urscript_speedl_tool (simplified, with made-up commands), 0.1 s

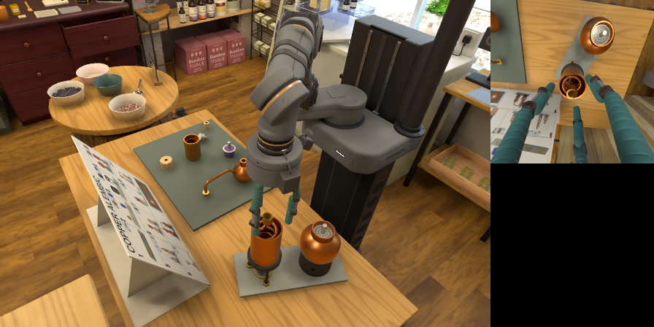R 57 572 465, 0 100 0, 99 0 -12, 74. Base. Camera 1641, 1 67 74, 100 -1 0

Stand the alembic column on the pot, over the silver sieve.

speedl(in_tool([0.109, -0.071, -0.062, 0.05, -0.05, 0.25]), a=5)
rq_move(108)
set_base([0.000, 0.000, 0.00])
